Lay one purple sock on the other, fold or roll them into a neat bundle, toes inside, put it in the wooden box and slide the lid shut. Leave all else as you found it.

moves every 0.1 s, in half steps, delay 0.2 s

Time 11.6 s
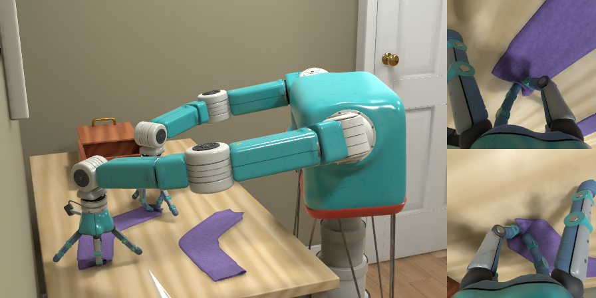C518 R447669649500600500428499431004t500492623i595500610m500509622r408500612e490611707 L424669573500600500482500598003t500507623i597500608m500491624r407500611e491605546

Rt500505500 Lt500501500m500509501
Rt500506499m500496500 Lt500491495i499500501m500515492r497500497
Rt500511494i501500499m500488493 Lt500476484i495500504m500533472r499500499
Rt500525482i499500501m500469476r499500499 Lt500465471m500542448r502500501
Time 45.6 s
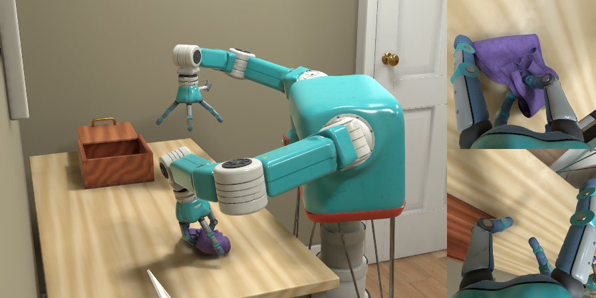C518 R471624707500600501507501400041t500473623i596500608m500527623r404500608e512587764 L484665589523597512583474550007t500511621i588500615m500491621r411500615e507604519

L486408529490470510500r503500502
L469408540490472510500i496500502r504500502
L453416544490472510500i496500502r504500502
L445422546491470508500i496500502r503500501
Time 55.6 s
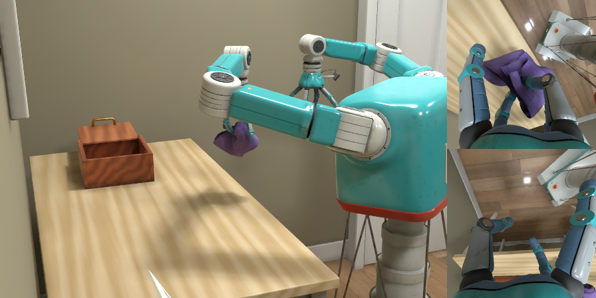C518 R572624758500600500444500417041t500473623i596500608m500527623r404500608e640588779 L506622688500600500590500543006t500509620i575500622m500491621r425500622e489580618

L501498501 B558488447
B555486451
B551484458
B545483466
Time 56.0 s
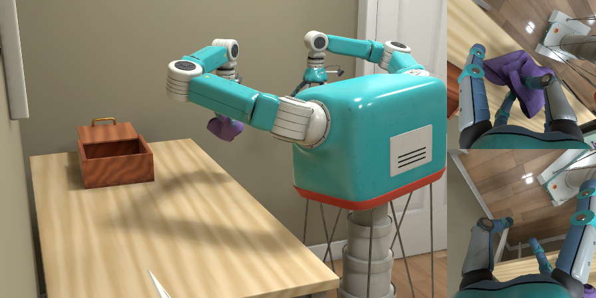C518 R579624779500600500428500430041t500473623i596500608m500527623r404500608e647587785 L500622724500600500597500525006t500509620i575500622m500491621r425500622e472580653

B536481475
B527480486
R503494494 B518478499
B508477511
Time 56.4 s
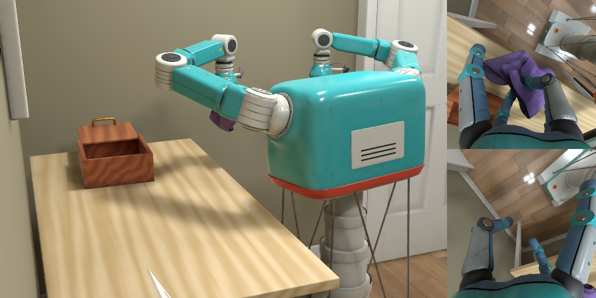C518 R587624797500600500417500444041t500473623i596500608m500527623r404500608e657587790 L499623756500600499600500508006t500509620i575500622m500491621r425500622e459580696

R500496497 L500496494 B502476523
B501477528
B504478532
R500500500 B509479545
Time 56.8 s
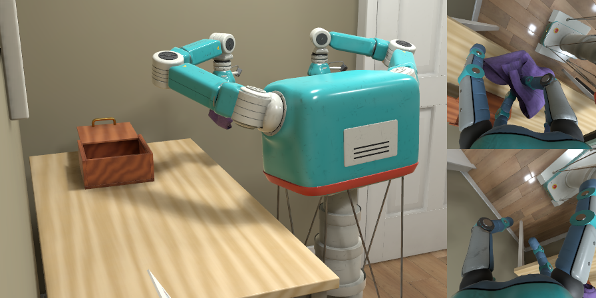C518 R583624800500600500418500443041t500473623i596500608m500527623r404500608e654587795 L496622758500600500600500509006t500509620i575500622m500491621r425500622e457580698

R499498499 L499498499 B513480563
R496496498 B516482578
L497498497 B519484587
B523487595
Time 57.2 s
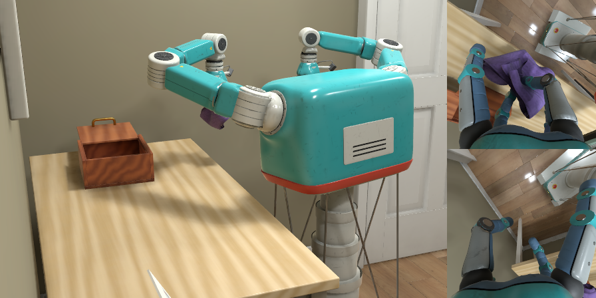C518 R572624804500600500422500437041t500473623i596500608m500527623r404500608e645588803 L489622756500600500599500516006t500509620i575500622m500491621r425500622e454580695

R497500500 L499498499 B526490601
B527494605
R499498499 L499498499500498500500 B528497608
R500496497500498500500 Lm500538459 B529501605
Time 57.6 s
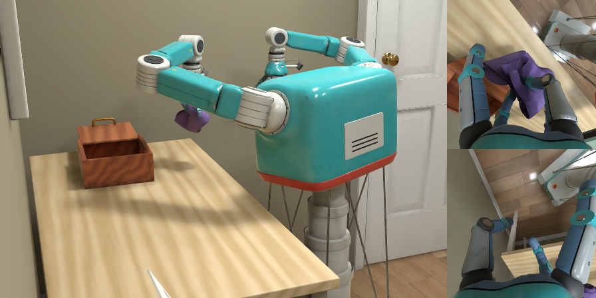C518 R537624810500600500439500421041t500473623i596500608m500527623r404500608e605588827 L467622744500600500593500538005t500509620i575500622m500491621r425500622e447580675

B530505596
R500498500500500500500 B531508586
L500498500 B531512570
B530514552
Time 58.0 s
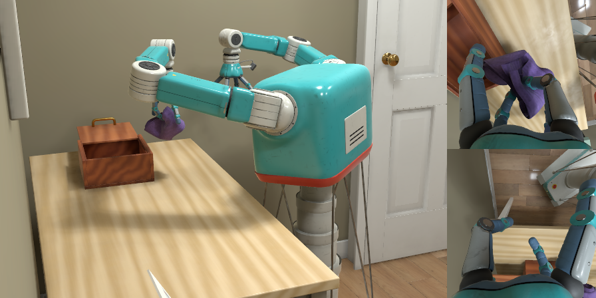C518 R494624803500600500466500406041t500473623i596500608m500527623r404500608e554588840 L447622719500600500576500564005t500509620i575500622m500491621r425500622e448580647

R503498503 B527517537
L501496501500500500500 B523519530
B519520521
R504496499 L501496501 B514522512
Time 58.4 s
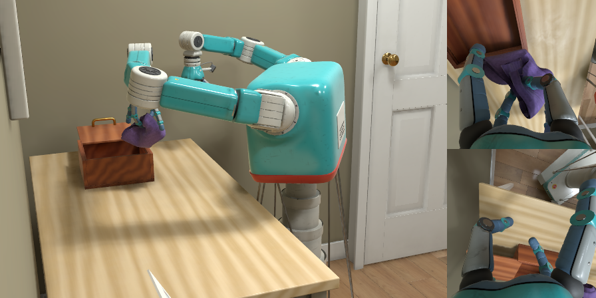C518 R467624795500600500483500401041t500473623i596500608m500527623r404500608e523588841 L435623704500600500564500577005t500509620i575500622m500491621r425500622e450580634

B510523502
B505525491
hold
L506496503
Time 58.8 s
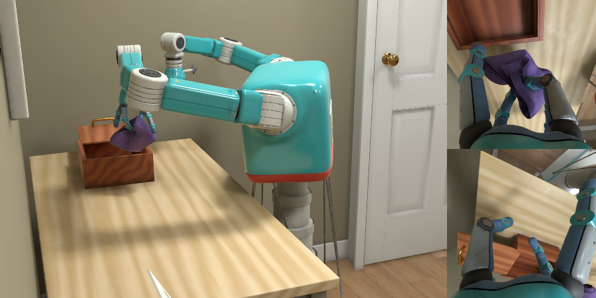C518 R453624789500600500492500400041t500473623i596500608m500527623r404500608e503588840 L430622696500600500557500582005t500509620i575500622m500491621r425500622e451580627

hold
hold
hold
hold
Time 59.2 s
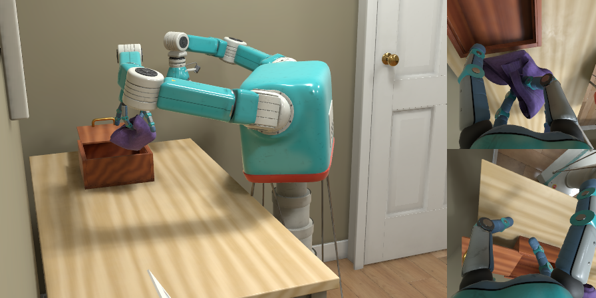C518 R456624792500600500489500401041t500473623i596500608m500527623r404500608e506588841 L429622700500600500560500580005t500509620i575500622m500491621r425500622e448580630

hold
hold
hold
B500500500
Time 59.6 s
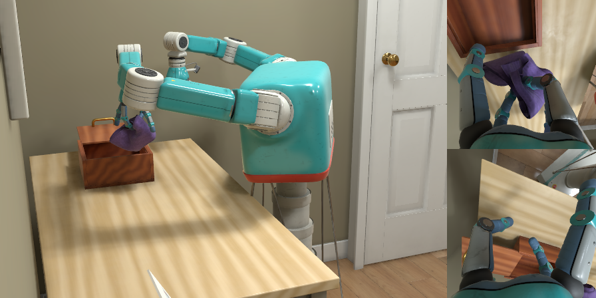C518 R456624792500600500489500401041t500473623i596500608m500527623r404500608e506588841 L429622700500600500560500580005t500509620i575500622m500491621r425500622e448580630

hold
hold
hold
hold
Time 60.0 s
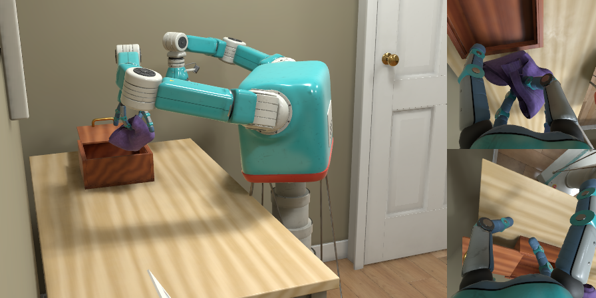C518 R455624792500600500488500401041t500473623i596500608m500527623r404500608e506588842 L429623700500600500560500580005t500509620i575500622m500491621r425500622e447580630

R499498499
hold
L503496497
hold
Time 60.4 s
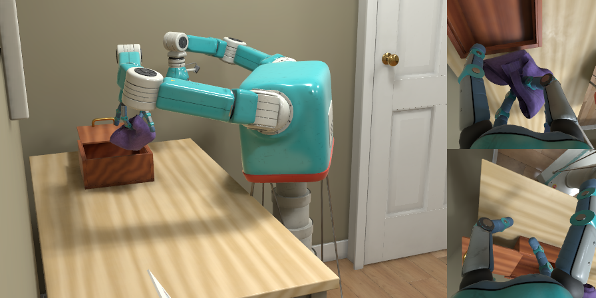C518 R456624792500600500489500401041t500473623i596500608m500527623r404500608e506588841 L429623700500600500560500580005t500509620i575500622m500491621r425500622e448580630

R504496502 L501496501
hold
hold
hold
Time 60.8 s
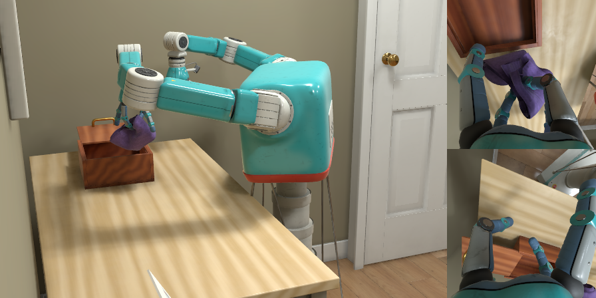C518 R456624792500600500489500401041t500473623i596500608m500527623r404500608e506587841 L429622700500600500560500580005t500509620i575500622m500491621r425500622e448580630

L501498499
L501498499
R499498501500498500500 L501498501
R477500505504488504500 L491498520
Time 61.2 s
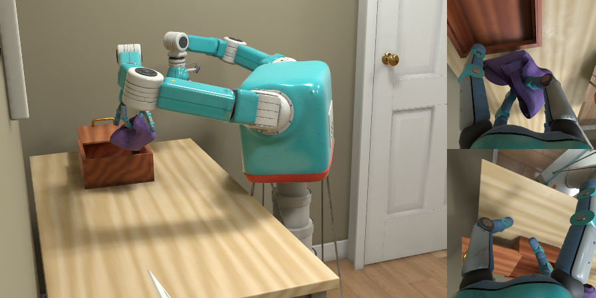C518 R456624792500600500489500401041t500473623i596500608m500527623r404500608e506587841 L429622700500600500560500580005t500509620i575500622m500491621r425500622e448580630

R452502510508476509500 L479500542500498500500
R427502516511470512500 L467502564
R412502520511470512500 L459504579
R402502524509472513500 L455504589501498501500
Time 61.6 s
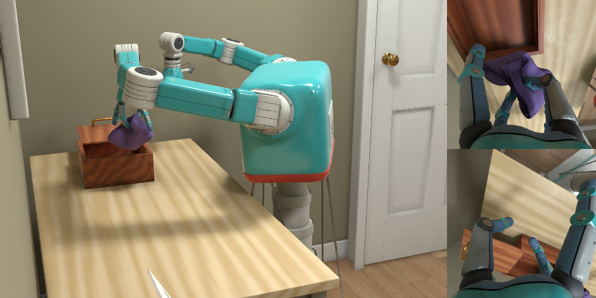C518 R449624794496600503500503400041t500473623i596500608m500527623r404500608e504588840 L426623706500600500559500581005t500509620i575500622m500491621r425500622e447580635

R397504525509472513500 L450504593
R402504524510474510500 L453510588
R410502521510478510500 L462526574
R416500519508480512500 L467536564501498501500
